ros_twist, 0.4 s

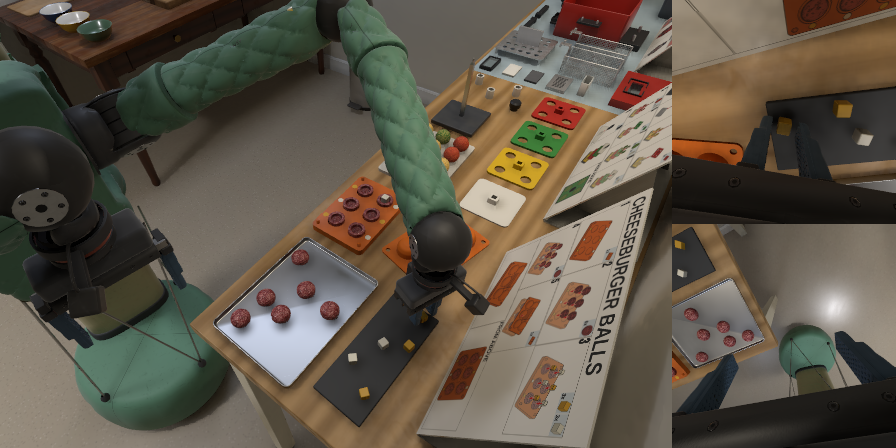R 637 77 1139, 0 0 -100, 0 -100 0, 110. L 803 458 890, 0 0 -100, -19 -98 0, 27. Base. Camera 1010 108 1579, -52 41 -75, 65 76 -4

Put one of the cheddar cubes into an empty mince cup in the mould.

right_twist: {linear: {x: 0.000, y: 0.000, z: 0.000}, angular: {x: 0.00, y: 0.00, z: 0.00}}
right_gripper: {position: 0.110}
left_twist: {linear: {x: 0.001, y: 0.000, z: -0.001}, angular: {x: 0.00, y: -0.01, z: 0.00}}
left_gripper: {position: 0.012}
cmd_vel: {linear: {x: 0.000, y: 0.000}, angular: {z: 0.000}}
